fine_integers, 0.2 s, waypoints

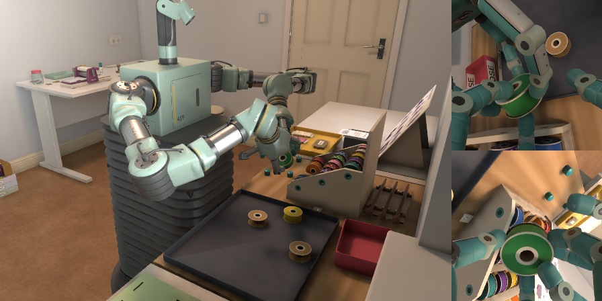R 473 -21 168, -3 70 -71, -28 68 68, 49, tips 0 -32 146, 28 16 146, -28 17 146. L 451 2 176, 40 -64 -66, -92 -29 -27, 51, tips 0 53 147, 21 -12 147, -21 -12 147. Base. Camera 862 -910 594, -51 77 -39, 83 55 1
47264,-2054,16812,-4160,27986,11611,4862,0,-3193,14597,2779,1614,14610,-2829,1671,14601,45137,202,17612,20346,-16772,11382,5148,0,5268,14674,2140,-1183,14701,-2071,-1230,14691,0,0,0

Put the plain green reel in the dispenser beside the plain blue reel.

47190,-2141,16784,-4135,27980,11605,3362,0,-2215,14275,1463,802,14159,-1494,935,14134,45160,199,17572,20351,-16790,11376,5201,0,5257,14674,2173,-1121,14708,-2085,-1227,14686,1,9,3
